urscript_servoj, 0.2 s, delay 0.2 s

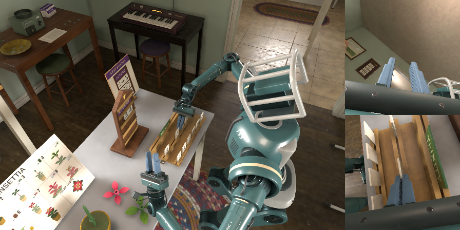R joints 87 64 -99 118 -79 49 -32, 413 -150 838, 11 56 -82, 98 -19 0, 3. L joints 57 71 -79 111 -125 -71 77, 431 222 1086, 24 -58 78, -82 30 48, 30. Torso joints 298. Base. Camera 212 730 1893, 18 -66 -73, -97 -26 0
servoj([1.5205, 1.1111, -1.7324, 2.0600, -1.3746, 0.8545, -0.5551]) # right
rq_move(249) # right
servoj([0.9892, 1.2424, -1.3871, 1.9313, -2.1767, -1.2377, 1.3387]) # left
rq_move(185) # left
set_torso([0.298])
set_base([0.000, 0.000, 0.0000])

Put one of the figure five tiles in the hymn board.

servoj([1.6635, 1.1090, -1.6652, 2.0454, -1.2401, 0.9978, -0.5372]) # right
rq_move(255) # right
servoj([0.9899, 1.2422, -1.3868, 1.9310, -2.1762, -1.2367, 1.3395]) # left
